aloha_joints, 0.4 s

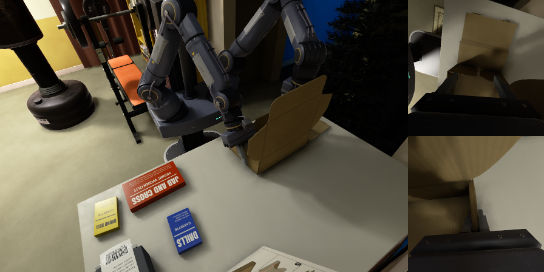R joints -60 49 -43 106 3 14 21, 524 -18 26, 53 4 -85, 7 -100 0, 10. L joints 16 25 28 94 -33 72 -53, 466 224 98, -2 0 -100, 97 23 -2, 84. Torso joints 360. Base. Camera 905 -318 611, -67 26 -69, 44 89 -9
[0.272, 0.443, 0.488, 1.637, -0.570, 1.257, -0.931, 0.77, -1.052, 0.851, -0.759, 1.856, 0.054, 0.237, 0.367, 0.09, 0.360, 0.000, 0.000, 0.000]

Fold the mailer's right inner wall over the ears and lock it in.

[0.281, 0.375, 0.422, 1.684, -0.532, 1.222, -0.678, 0.37, -0.994, 0.789, -0.755, 1.924, 0.021, 0.163, 0.316, 0.06, 0.361, 0.000, 0.000, 0.000]
